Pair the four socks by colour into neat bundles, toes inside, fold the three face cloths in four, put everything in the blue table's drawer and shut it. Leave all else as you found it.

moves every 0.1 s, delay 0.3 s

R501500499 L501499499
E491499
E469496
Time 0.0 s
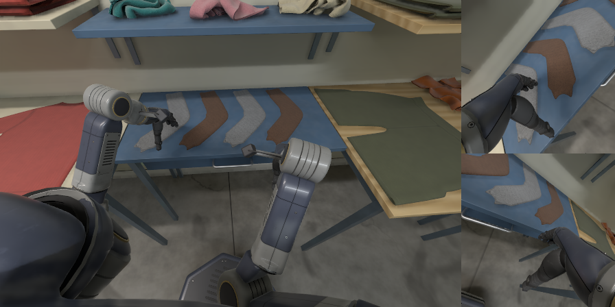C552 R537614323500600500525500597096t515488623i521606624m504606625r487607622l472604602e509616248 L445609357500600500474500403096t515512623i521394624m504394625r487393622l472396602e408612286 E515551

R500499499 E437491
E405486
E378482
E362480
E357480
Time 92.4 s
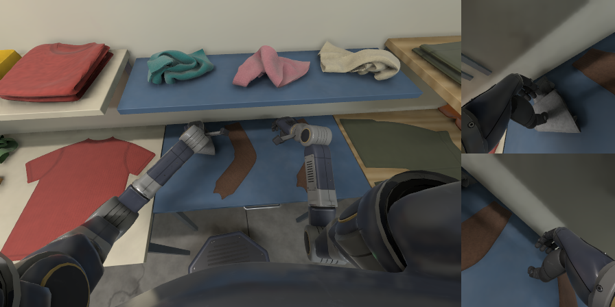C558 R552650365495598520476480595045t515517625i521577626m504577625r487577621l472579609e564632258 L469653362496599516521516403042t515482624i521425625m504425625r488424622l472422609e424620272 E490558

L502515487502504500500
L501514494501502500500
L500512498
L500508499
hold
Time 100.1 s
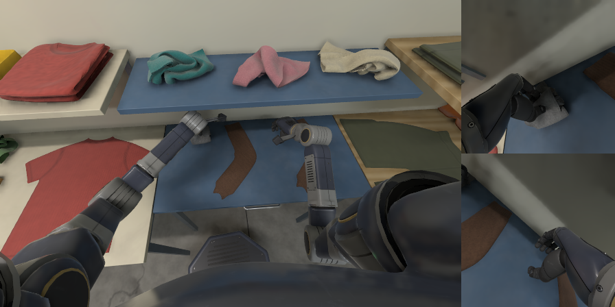C558 R552650365495598520476480595045t515517625i521577626m504577625r487577621l472579609e564632258 L466655375498600506529507404006t515466625i522445627m504446626r487451622l472451610e427613283 E490558

L499504502497499499500
L499503501498500499500
hold
L500501499500500500500
hold
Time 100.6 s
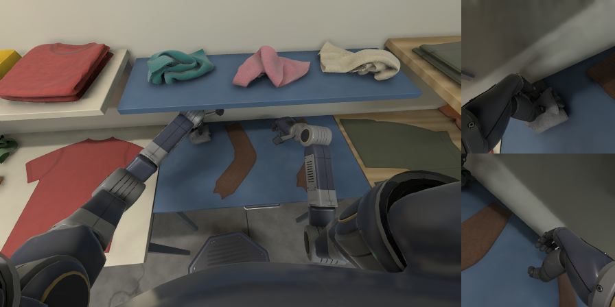C558 R552650365495598520476480595045t515517625i521577626m504577625r487577621l472579609e564632258 L465658378501600497531497405006t514466625i522445627m504446626r487451622l472451610e429609288 E490558

hold
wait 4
L500501500503500501500t506459480
L499501501505500502500t504469487i498519492m500508495r500497500l499495500
L499501501506500502500t502490496i499501498m500496498r500489500l499488501
L499500502506500502500t500506499i498488499m500488499r500487500l500483500
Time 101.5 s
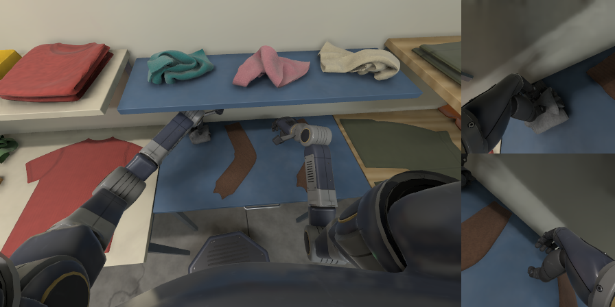C558 R552650365495598520476480595045t515517625i521577626m504577625r487577621l472579609e564632258 L465658379502600496531496405006t514466625i522445627m504446626r487451622l472451610e429609288 E490558

L499500502506500502500t500508499i495487499m500488499r501486499
L499500502506500502500t500509500i496489498m500491499l501494499
L499499502506500502500t500506500m500496500l500495499
L499499503506500502500t500504500i499499499m501500500
L498499503506500502500t501502500i501502500m500501500
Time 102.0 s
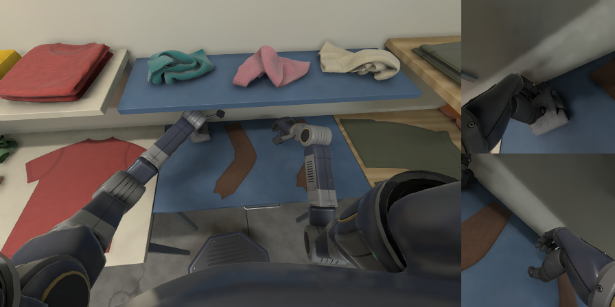C558 R552650365495598520476480595045t515517625i521577626m504577625r487577621l472579609e564632258 L464658380498600505531505405016t515469624i523438626m504437625r487439623l472437610e429611286 E490558

L498499503506500502500t501493499i501501500r500502500l500501500
L499499504506500501500t502482497i500505499m500503499
L498499504505500501500t503472492i500510497m500505498
L498499504505500502500t503475492i500512497m500506498r500501500
L498499505506500502500t501487495i500507498m500504499r500502500l500502500
